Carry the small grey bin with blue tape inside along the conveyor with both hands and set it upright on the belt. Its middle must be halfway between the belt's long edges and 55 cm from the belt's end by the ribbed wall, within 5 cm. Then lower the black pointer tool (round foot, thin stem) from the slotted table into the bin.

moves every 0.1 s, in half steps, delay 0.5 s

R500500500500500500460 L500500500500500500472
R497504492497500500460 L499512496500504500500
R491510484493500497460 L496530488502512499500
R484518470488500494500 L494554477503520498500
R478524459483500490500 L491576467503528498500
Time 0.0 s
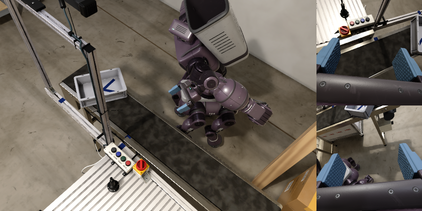C555 R499746642456552427424521561094e577781702 L532738421422556473467499594094e640759422

R472532446479500488471 L489592464502536499500
R468538437475500486500 L485602464502540499500
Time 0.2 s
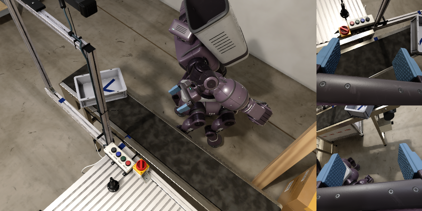C555 R498746642456552427424521561094e577781702 L532739420422556474468499595086e641759422

R464542432472500485500 L479606466499540498500
R464544432470500485500 L475608471496540498500
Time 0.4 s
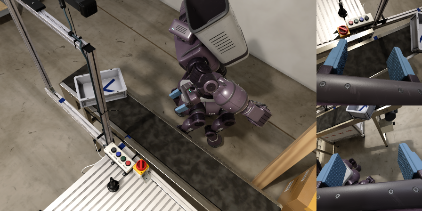C555 R497748640456550425424524560086e576781702 L531742419421557478472498596066e640762422

R463544430470500485500 L469606477493540500500
R463544430471502484500 L463604482490540500500
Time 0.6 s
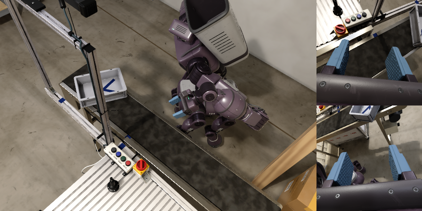C555 R495750636458547422425530559057e576781702 L531750416419558487482498598066e640769421

R463546430471502484500 L453602492486540500500
R463546430471502484500 L445598502482538503500
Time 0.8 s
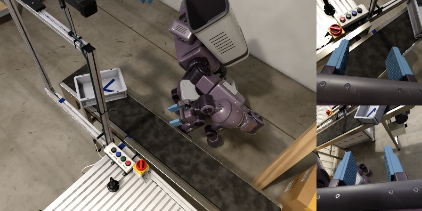C555 R492754629461542418427539556050e574781703 L529761412418558499496497600066e639780422

R463548430473504482500 L435590516479534505500
R464548432474504484500 L426582527476530504500
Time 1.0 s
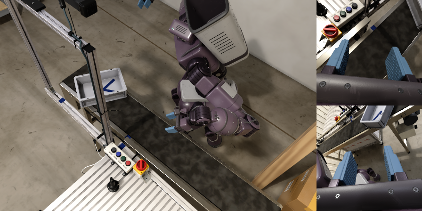C555 R487760620463534413430551550050e570780703 L525774409419558512514500599066e635792422

R469544439477504484500 L418570540473524504500
R469540446478504486500 L412558549472520502500
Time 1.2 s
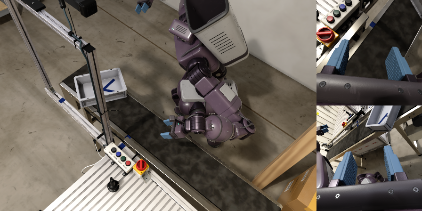C555 R483764613465527411433560545050e566779703 L521784408421558520528504596066e630798420

R473536451481506487500 L411544558472516502500
R477534453482506488500 L410534563472512502500
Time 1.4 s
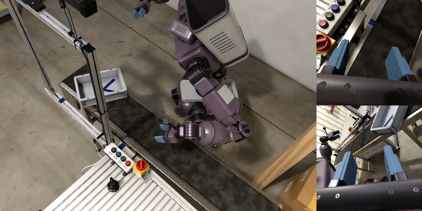C555 R480768608465522409436566540050e563778703 L516792408423558525537509592066e628801420

R478534455485506489500 L411524568472508502500
R479534456485506489500 L410516571473504500500e402484454
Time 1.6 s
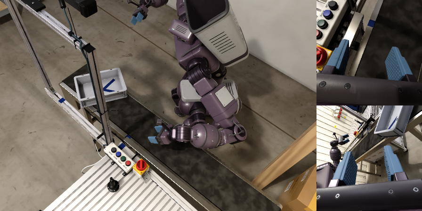C555 R477773601465516408441573535050e557776703 L508800411424559528546518587066e623805418

R478534455485508489500 L410510573474502498500
R481536452484508487500 L410504573478502496500
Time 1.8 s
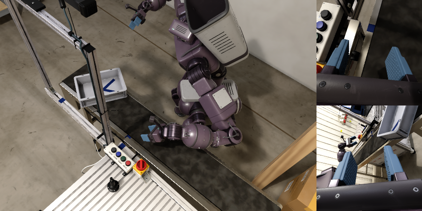C555 R474777596465511407445578530050e551777702 L499806417426561527552526582066e617806414

R480536448484510487500 L409500576480500497500
R481538445485510486500 L410496578480500497500
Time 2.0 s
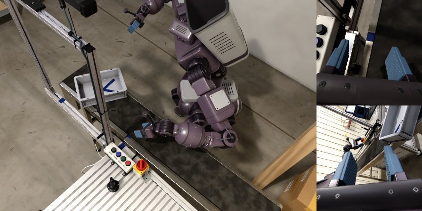C555 R472781590463506407450583526050e542780700 L488810425427564523555536575066e605804408

R482538447485512486500 L422494570482500495500
R485534452488512486500 L435492558487500495500
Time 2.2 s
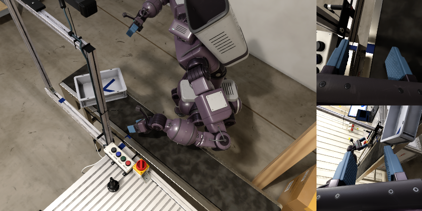C555 R470784586461504408453585523050e540781700 L481811431427566519556541572066e600803405

R491530455488514486500 L447494550491498494500e400438497
R492528454491514487500 L449494546492498496500
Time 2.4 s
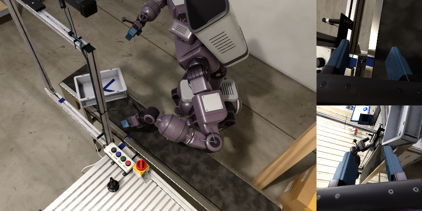C555 R468787581458500409458589519050e534785698 L472811438428568515557546568066e587801401

R494530450491514487500 L451494542494500495500e414490514
R496530449492516486500 L451494542494500495500e416540527
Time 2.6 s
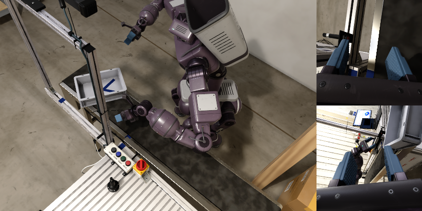C555 R466792574454497411464592515050e525791693 L462811447430570509559550563066e566793397

R496530446493518483500 L446496548494500492500e406578547
R501526446494520485500 L438490558493500490500e394590565
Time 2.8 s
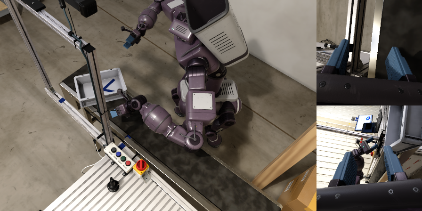C555 R465795571451496413468594514050e523793691 L457811451431572507559551562066e561790397

R505526441496522483500 L430492567494502487500e383568573
R506528435496524481500 L421494572494504487500e379536578
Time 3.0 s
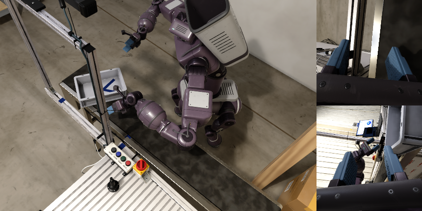C555 R464798566446495416473596512050e519797688 L452811456432573504560552560066e551784397

R508526431498524480500 L416494576496504483500e380504577
R512522430501524480500 L415492577497506482500e387490579
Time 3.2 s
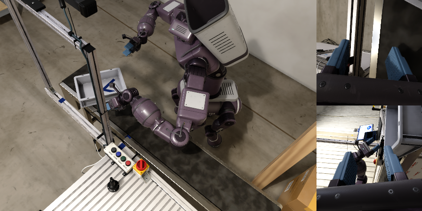C555 R464801561441496419479597511050e514802683 L447811460434575502561552559066e543788399

R513520432501526480500 L414492575501508480500
R515520431502526479500 L411498575504510478500
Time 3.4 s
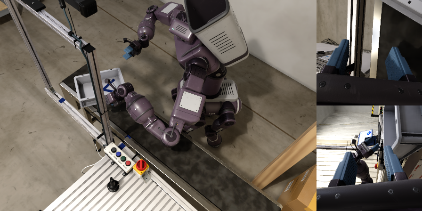C555 R464803555435498424485598510050e509807678 L441809466437577501563551558066e532797406

R517518430504526478500 L410500573508514477500
R518512431505524479500 L410502571513518474500
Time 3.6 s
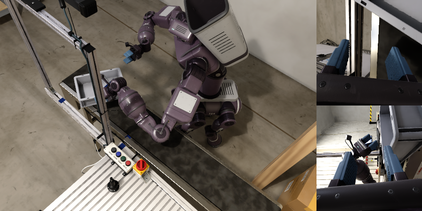C555 R464806548429502430493599510050e504814669 L432809473441580500567549556066e520801413

R519512430505524479500 L413508564518520473500
R517512430505526479500 L420512556520520473500
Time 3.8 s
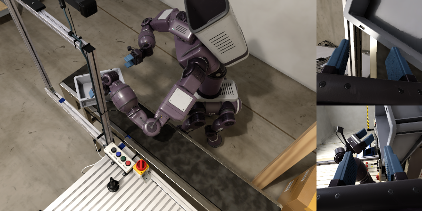C555 R466808541424507436500599510050e501821659 L424808481446584500571545554066e508800421

R518510431506524481500 L430514547524522476500
R518508439507520483500 L439514535524522478500
